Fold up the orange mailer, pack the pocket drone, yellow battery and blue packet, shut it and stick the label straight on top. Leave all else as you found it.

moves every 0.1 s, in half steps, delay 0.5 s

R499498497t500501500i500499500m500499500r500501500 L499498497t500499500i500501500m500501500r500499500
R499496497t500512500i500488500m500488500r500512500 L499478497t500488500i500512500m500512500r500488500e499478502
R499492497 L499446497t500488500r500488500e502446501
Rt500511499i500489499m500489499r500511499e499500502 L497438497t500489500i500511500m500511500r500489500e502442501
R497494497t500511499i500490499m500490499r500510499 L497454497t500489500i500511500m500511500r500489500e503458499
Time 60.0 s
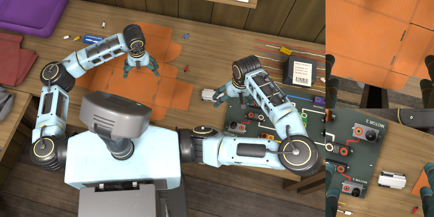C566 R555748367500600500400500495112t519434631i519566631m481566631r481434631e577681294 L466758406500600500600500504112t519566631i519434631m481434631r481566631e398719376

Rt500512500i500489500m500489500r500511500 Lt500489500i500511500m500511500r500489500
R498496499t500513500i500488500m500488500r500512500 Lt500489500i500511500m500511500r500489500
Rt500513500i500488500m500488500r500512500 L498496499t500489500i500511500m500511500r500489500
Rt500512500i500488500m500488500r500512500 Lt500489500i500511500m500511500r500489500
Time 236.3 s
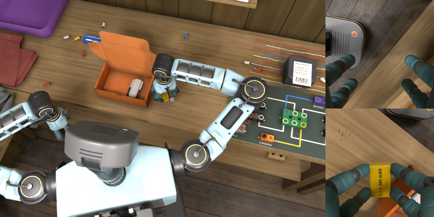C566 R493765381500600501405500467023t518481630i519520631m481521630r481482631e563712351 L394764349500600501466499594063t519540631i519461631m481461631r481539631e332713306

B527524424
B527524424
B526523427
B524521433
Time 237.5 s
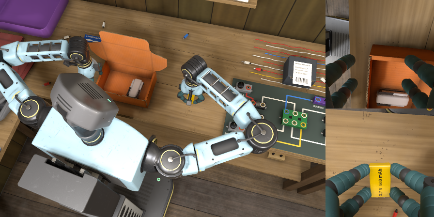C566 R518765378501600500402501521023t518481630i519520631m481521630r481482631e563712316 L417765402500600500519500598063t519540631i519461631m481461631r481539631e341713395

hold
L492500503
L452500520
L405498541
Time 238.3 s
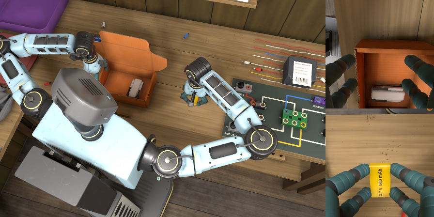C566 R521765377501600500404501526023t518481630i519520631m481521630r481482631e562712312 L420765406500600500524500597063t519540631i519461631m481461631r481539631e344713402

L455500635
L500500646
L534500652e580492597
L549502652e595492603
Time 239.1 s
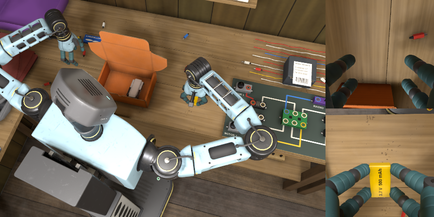C566 R520765377501600500404501526023t518481630i519520631m481521630r481482631e562712312 L392765435501600499524501597063t519540631i519461631m481461631r481539631e331716389

L482570579
L489540541
hold
hold
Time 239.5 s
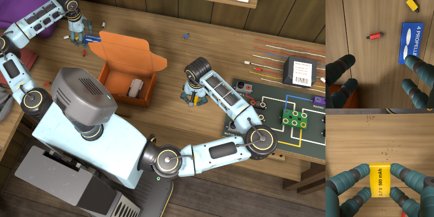C566 R521765377501600500404501526023t518481630i519520631m481521630r481482631e562712312 L399768460500600498525502597063t519540631i519461631m481461631r481540631e347715404

hold
hold
hold
hold
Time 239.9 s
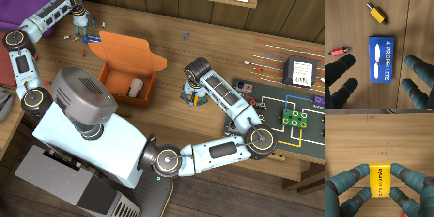C566 R521765377501600500404501526023t518481630i519520631m481521630r481482631e562712312 L397779476500600499525501597063t519540631i519461631m481461631r481540631e357718411

L501498498
hold
L503498499
hold
L501498498
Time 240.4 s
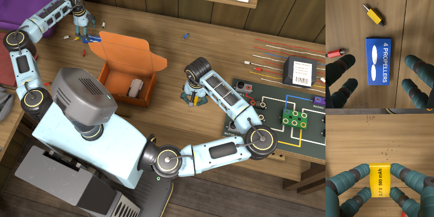C566 R521765377501600500404501526023t518481630i519520631m481521630r481482631e562712312 L397779476500600500525500597063t519540631i519461631m481461631r481540631e357718411

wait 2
L511522494
L521544491
L521558491
L513558494
L504550495
L500540496
L499524497
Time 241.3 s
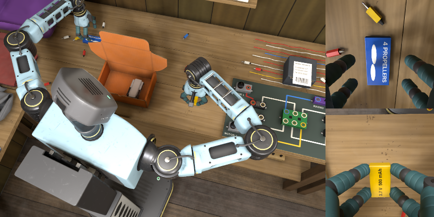C566 R520765377501600500404501526023t518481630i519520631m481521630r481482631e562712312 L398781476500600500525500597063t519540631i519461631m481461631r481540631e358718411

hold
hold
hold
Lt500495500i500505500m500505500r500495500
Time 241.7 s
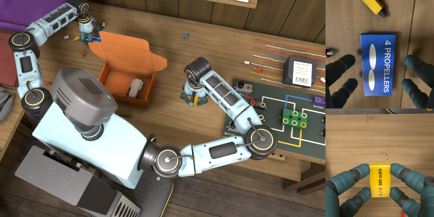C566 R521765377501600500404501526023t518481630i519520631m481521630r481482631e562712312 L400791475500600500525500597063t519540631i519461631m481461631r481540631e360722412

hold
Lt500495500m500505500r500495500
Lt500495500i500505500m500505500r500495500
Lt500495500i500505500m500505500r500495500
Lt500495500i500505500m500505500r500495500
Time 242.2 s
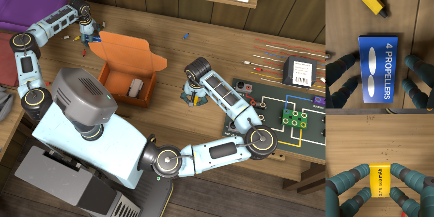C566 R521765377501600500404501526023t518481630i519520631m481521630r481482631e562712312 L400793475500600500525500597062t519539631i519461631m481461631r481539631e360723412

Lt500495500i500505500m500505500r500495500
Lt500495500i500505500m500505500r500495500
Lt500495500i500505500m500505500r500495500
Lt500499500i500502500m500502500r500498500
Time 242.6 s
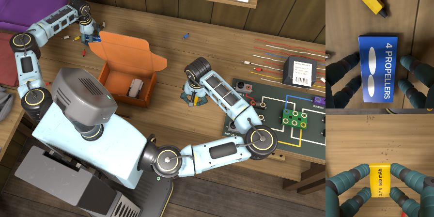C566 R521765377501600500404501526023t518481630i519520631m481521630r481482631e562712312 L400793475500600500525500597050t519533631i519467631m481467631r481533631e360723412

Lt500495498i500509498m500508498r500492498
Lt500491497i500515496m500515496r500486496
L501498498t500489497i500518495m500518495r500483495
L501486498
R491500501 L501466498500496500500
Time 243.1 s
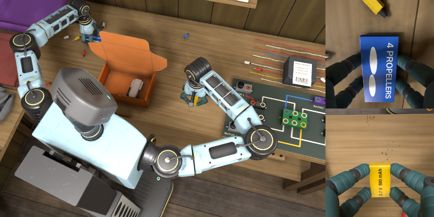C566 R521765377501600500404501526023t518481630i519520631m481521630r481482631e562712312 L400793475500600500525500597042t519528631i519470631m481471631r481529631e360723412

R453502516 L499422497500476500500
R408506533 L497384492500452500500
R374510548 L486372469500430500500
R360512553 L476384439500418500500
R353510553 L461420401498416499500
R351510552e415498626 L453450371498418499500
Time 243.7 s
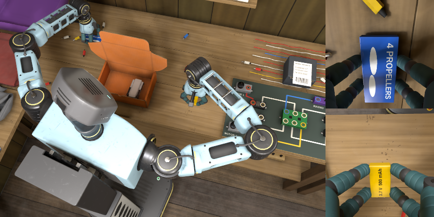C566 R520765377501600500404501526023t518481630i519520631m481521630r481482631e562712313 L401791476500600500525500597039t519527631i519472631m481472631r481527631e360722412

R350508550e403496617 L450474352498420499500
R350508550e394498607 L451486342498420499500
R351506548501502503500e389500594 L459492339496420500500
R352506550 L472494339496422500500
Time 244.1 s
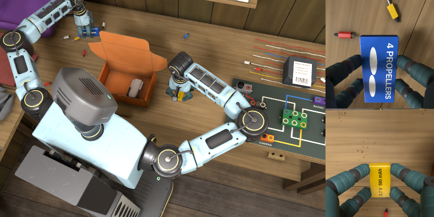C566 R500767385501600500404501526023t518481630i519520631m481521630r481482631e553711335 L398771470500600501486499599039t519527631i519472631m481472631r481527631e350715407

R353506548 L495496340496422500500
R353504548 L518498348496426499500
R353504548 L522498388496446499500
R360504547 L516500437
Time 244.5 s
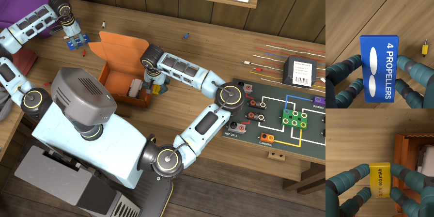C566 R476768394501600499404502526023t518481630i519520631m481521630r481482631e536711354 L390766447500600502443499582039t519527631i519472631m481472631r481527631e333715391

R400504532
R444502517
hold
hold
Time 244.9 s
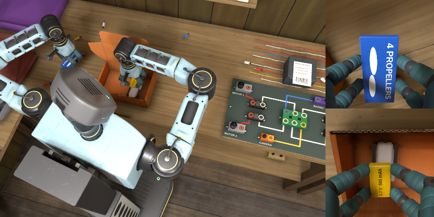C566 R455769402501600499404501527023t518481630i519520631m481521630r481482631e520711363 L389765424500600501416499555039t519527631i519472631m481472631r481527631e326716380

Rt500508497r500516493
R501498498502500501500
R500514500
R503538503
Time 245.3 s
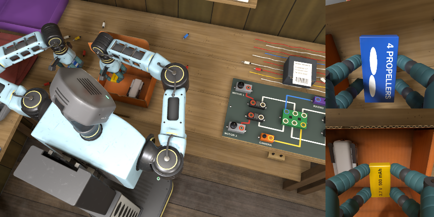C566 R436770408501600499404501527023t518481630i519520631m481521630r481482631e501712368 L390766417500600500410500544039t519527631i519472631m481472631r481527631e325716378

R502562505
R503576503
R502578501
R501574498
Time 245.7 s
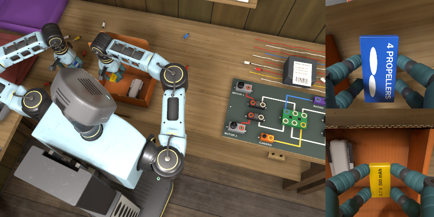C566 R435770408500600500404500527023t518481630i519520631m481521630r481482630e500712368 L390766417500600500410500544039t519527631i519472631m481472631r481527631e325716378

R501562496
R501550496
R501534496
hold
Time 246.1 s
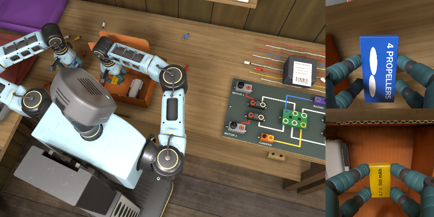C566 R436779409500600500404500527023t518481630i519520631m481521630r481482630e500716368 L390766417500600500410500544039t519527631i519472631m481472631r481527631e325716378

R501506498
hold
hold
Rt500504499i500492498m500493498r500508498
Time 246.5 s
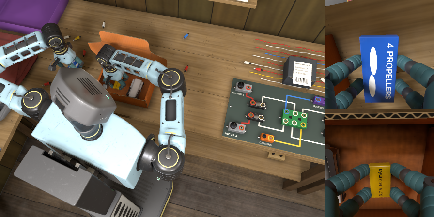C566 R436791409500600500404500527023t518481630i519520631m481521630r481482630e499722368 L390766417500600500410500544039t519527631i519472631m481472631r481527631e325716378

Rt500501500i500501500m500501500r500501500
Rt500498500i500502500m500502500r500498500
Rt500496500i500504500m500504500r500496500
R501500498t500491500i500508500m500507500r500490500
Ri500509500m500509500r500489500
Ri500509500m500509500r500489500
Ri500507500m500505500r500491500
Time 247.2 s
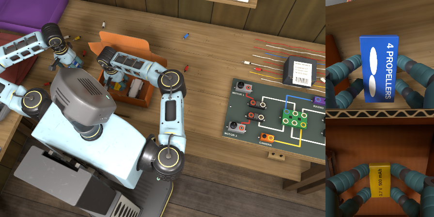C566 R436792409500600500404500527025t518480630i519521631m481522631r481481631e499723368 L390766417500600500410500544039t519527631i519472631m481472631r481527631e325716378

Rt500499501i500505501m500501501r500495501
Rm500500501r500499501
Rt500503500i500494500m500494500r500507500
Rt500508499i500486498m500488498r500515498
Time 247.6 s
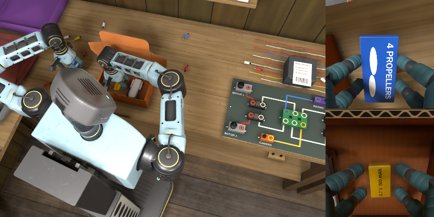C566 R436792409500600500404500527040t518472630i519528630m481529630r481472631e499723368 L390766417500600500410500544039t519527631i519472631m481472631r481527631e325716378

R501472496500494500500t500510497i500482496m500484496r500518496
R500426494500486500500t500496500i500502500m500503500r500498500
R506384490500478500500
R517364479500474500500
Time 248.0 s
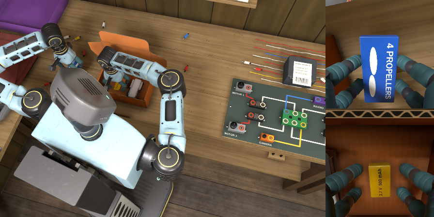C566 R436792409500600500404500527046t518471631i519533631m481531631r481467631e499723368 L390766417500600500410500544039t519527631i519472631m481472631r481527631e325716378

R545378468500472500500 L523496490
R583412457500472500500 L564496478
R616448450498474499500 L603496467
R638476448498474499500 L624496462
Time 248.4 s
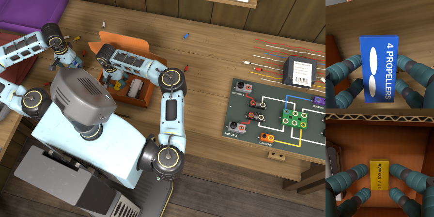C566 R436786409500600500403500523032t518475630i519523630m481523630r481477630e499721368 L390766417500600500410500544039t519527631i519472631m481472631r481527631e325716378

R645490446498474499500e588498467 L629496460500498500500e583486607
R645496446498472499500 L628494457
R645498446498472499500 L604496463
R646498445498472499500 L566496474
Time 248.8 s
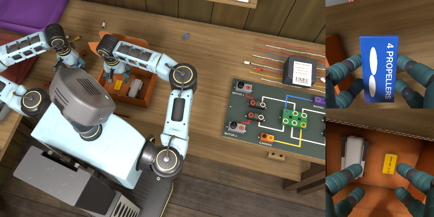C566 R446767403500600501400500506043t518470631i519529631m481530631r481471631e514710365 L398765414500600500410500544039t519527631i519472631m481472631r481527631e329716385

R646498445498474499500
R646498445498474499500
R645500446498474499500
R647500447499472497500
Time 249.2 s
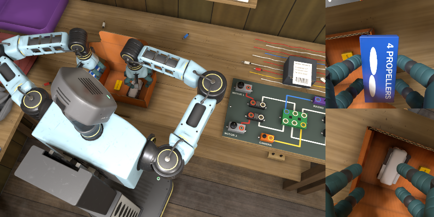C566 R470765395500600501400500490043t518470631i519529631m481530631r481470631e535710354 L419765408499600500410500543039t519527631i519472631m481472631r481527631e343714402

R647500447499472497500
R647498447499472497500
R620498454499478497500 L501500498
R576500469
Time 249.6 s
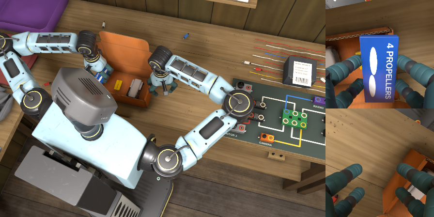C566 R491765388499600501403499477043t518470631i519529631m481530631r481470631e549711341 L423765407500600500410500543039t519527631i519472631m481472631r481527631e346713404

hold
hold
R501500498498500499500
hold
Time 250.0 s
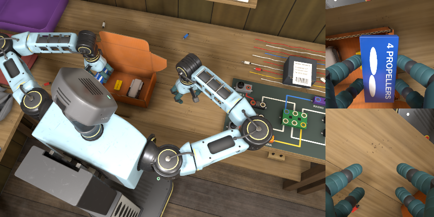C566 R515765380499600501407500462043t518470631i519529631m481530631r481470631e560713320 L423765407500600500410500543039t519527631i519472631m481472631r481527631e346713404

hold
B499500501
B492497505
B480492512
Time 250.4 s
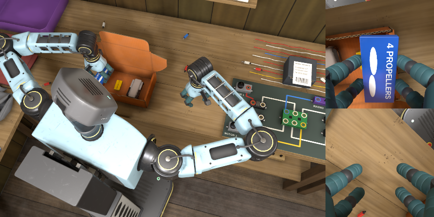C566 R522765377500600500409500459043t518470631i519529631m481530631r481470631e562713312 L423765407500600500410500543039t519527631i519472631m481472631r481527631e346713404

B467487520
B456482526
B448479530
B446478532
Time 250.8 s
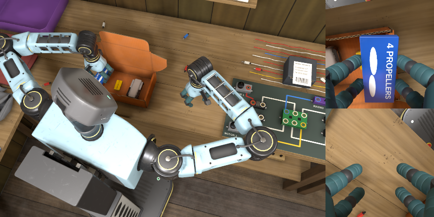C566 R521765377500600500409500458043t518470631i519529631m481530631r481470631e562713312 L423765406500600500410500543039t519527631i519472631m481472631r481527631e346713404

B448479532
B454481529
B463485523
B475490515
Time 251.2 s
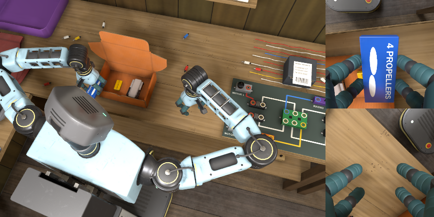C566 R516765366500600500412500453043t518470631i519529631m481530631r481470631e561713305 L415765389500600500407500537039t519527631i519472631m481472631r481527631e340713385

B489496507
hold
hold
hold
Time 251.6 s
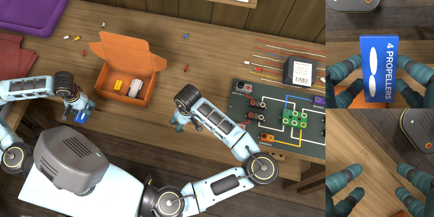C566 R510765349500600500417500445043t518470631i519529631m481530631r481470631e560713293 L408765363500600500404500528039t519527631i519472631m481472631r481527631e333713352

hold
hold
hold
hold
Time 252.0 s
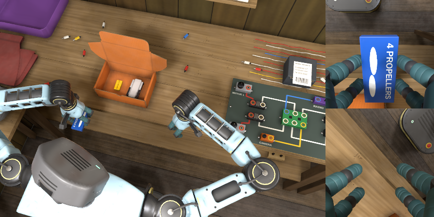C566 R509765346500600500418500443043t518470631i519529631m481530631r481470631e560713290 L406765358500600500403500526039t519527631i519472631m481472631r481527631e332713342

hold
hold
L499498497
hold
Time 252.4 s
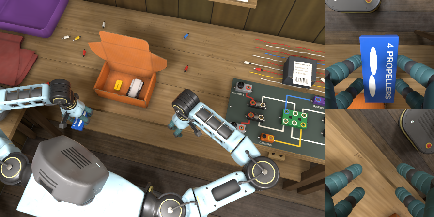C566 R509765346500600500418500443043t518470631i519529631m481530631r481470631e560713290 L406765358500600500404500526039t519527631i519472631m481472631r481527631e331713342

hold
L536502533
L575504567
L607506595
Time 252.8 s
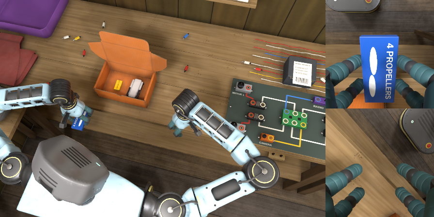C566 R509765347500600500418500443043t518470631i519529631m481530631r481470631e560713290 L406765358500600500404500526039t519527631i519472631m481472631r481527631e331713342

L619508604
L621508604503502499500
L619506602
L619506604
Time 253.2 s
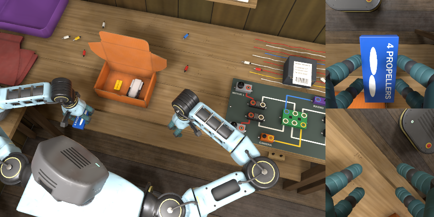C566 R509765346500600500418500443043t518470631i519529631m481530631r481470631e560713290 L409765361500600500403500526039t519527631i519472631m481472631r481527631e332713343

L619506604
L618508605
L612506599
L580504570
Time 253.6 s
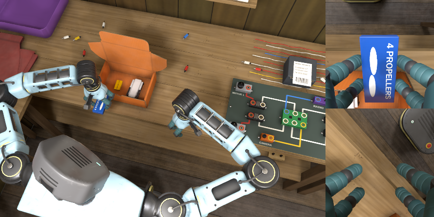C566 R509765347500600500418500443043t518470631i519529631m481530631r481470631e560713290 L430766380500600499404500527039t519527631i519472631m481472631r481527631e357714359

hold
hold
L501498503503502499500
L498498499503502499500
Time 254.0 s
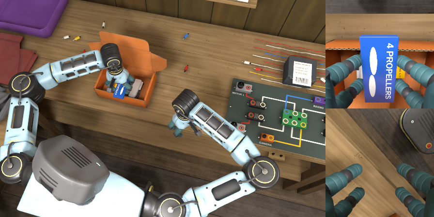C566 R509765346500600500418500443043t518470631i519529631m481530631r481470631e560713290 L447768396500600498404500527039t519527631i519472631m481472631r481527631e375714364

hold
L500510500
L502532505
L503554508
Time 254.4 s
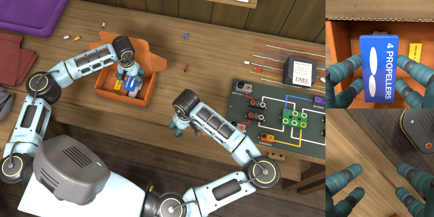C566 R509765346500600500418500443043t518470631i519529631m481530631r481470631e560713290 L455768402500600499404500527039t519527631i519472631m481472631r481527631e389714364

L502566507
L499566504
L497558501
L499546497
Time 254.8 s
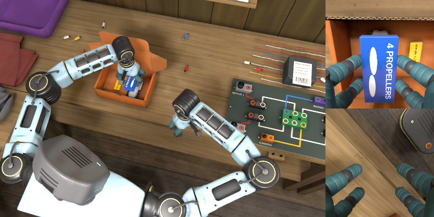C566 R509765346500600500418500443043t518470631i519529631m481530631r481470631e560713290 L456770403500600500404500528039t519527631i519472631m481472631r481527631e389715363

L499538497
L499526497
hold
L496506499
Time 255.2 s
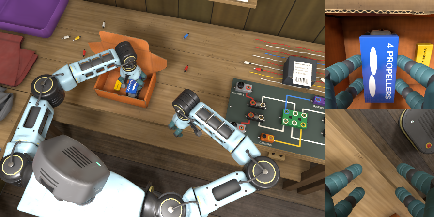C566 R509765346500600500418500443043t518470631i519529631m481530631r481470631e560713290 L456780404500600500404500528039t519527631i519472631m481472631r481527631e391720363

hold
hold
hold
hold
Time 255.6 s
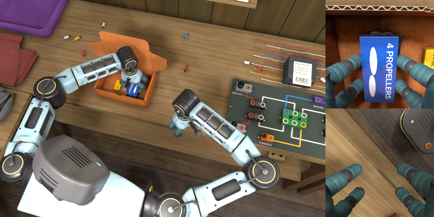C566 R509765346500600500418500443043t518470631i519529631m481530631r481470631e560713290 L456786404500600500404500528039t519527631i519472631m481472631r481527631e391722363

hold
hold
L494498498
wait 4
R477478538506488500500t500504500i500496500m500496500r500504500 L499498497t500495499i500509498m500509498r500492498
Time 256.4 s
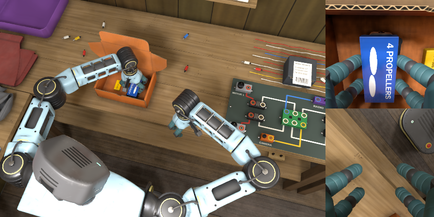C566 R509765346500600500418500443043t518470631i519529631m481530631r481470631e560713290 L456786404500600500404500528039t519527631i519472631m481472631r481527631e391723363

R455458577512474502500 Lt500501500i500501500m500501500r500501500
R437444609518464503500t500504500i500496500m500496500r500504500 Lt500502500i500498500m500498500r500502500
R430438621520460503500t500504500i500496500m500496500r500504500 Lt500504500i500496500m500496500r500504500
R429436623520460503500t500504500i500496500m500496500r500504500 L498498499t500507500i500492500m500492500r500507500
R432434622520460503500t500501500 L497488497500504500500t500507500r500507500
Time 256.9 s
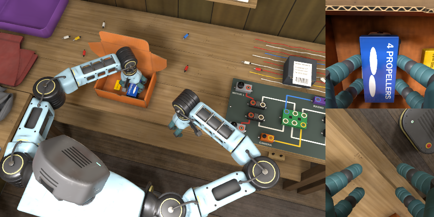C566 R509765347500600500418500443043t518470631i519529631m481530631r481471631e560713291 L456786404500600500404500528039t519527631i519472631m481472631r481527631e391723363

R438432622522460504500t500505499i500492498m500492498r500509498 L496446494502520494500i500496500r500505500
R448428624523460502500t500501500i500498500m500498500r500502500 L488402491504542489500m500498500
R465422626525460501500t500505499i500493498m500493498r500507498 L458380492508558484500
R481422628525460501500t500499501i500503501m500502501r500497501 L422386496511566483500
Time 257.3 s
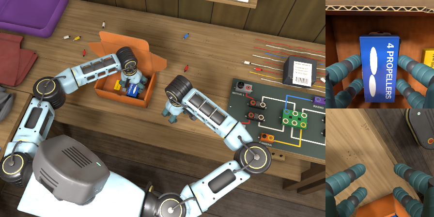C566 R500756364497600508430504428033t518476631i519525631m481525631r481475631e551710306 L456786404500600500404500528046t519531631i519469631m481469631r481531631e391723363

R491440636526460499500i500503501 L387406504513568483500e364464486
R496466633525462497500 L365424510515568484500
R499488598519474496500 L355436515516566487500
L352442516518566488500
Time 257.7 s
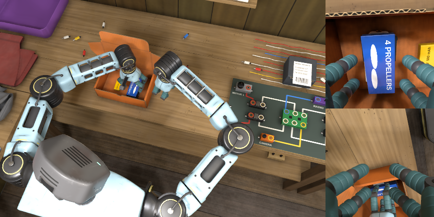C566 R491747383493598516446510417024t518479630i519519630m481520630r481481630e542707315 L455779404503600501407502537057t519536631i519464631m481463631r481536631e388720364

R504498519507494498500 L352442516518566488500
L355440519520566486500
L364438529520568486500
L381434547523572485500
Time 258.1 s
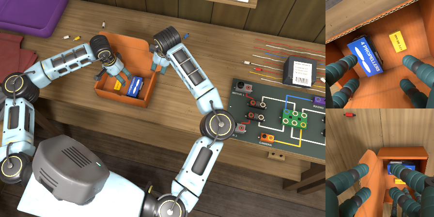C566 R488737405488596526466520408026t518478631i519521631m481521631r481479631e529704324 L440762404514599506428506569057t519537631i519464631m481463631r481537631e367713362

L431428574527572487500
L483426599530570488500
L532446617532566489500
L555470618532560489500
